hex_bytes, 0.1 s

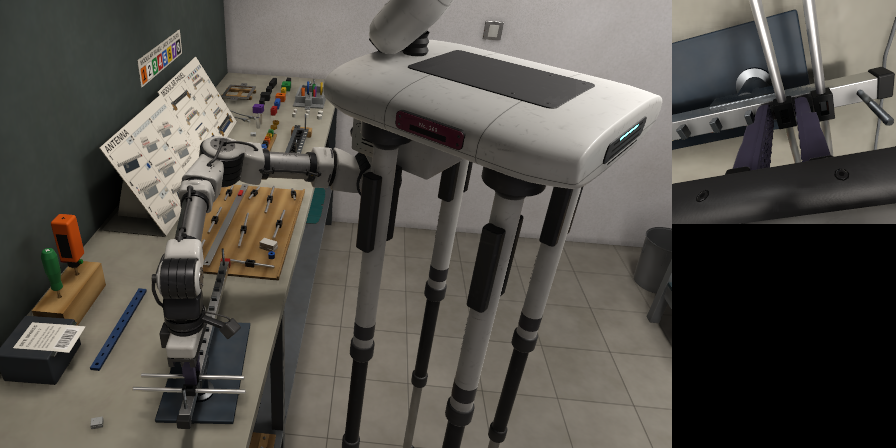R -233 813 753, 0 100 0, 1 0 -100, 22. Base. Camera 917, 2 53 85, 100 -4 0

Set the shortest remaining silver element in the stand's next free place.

80D77B7978017FF7E6CD0800800800
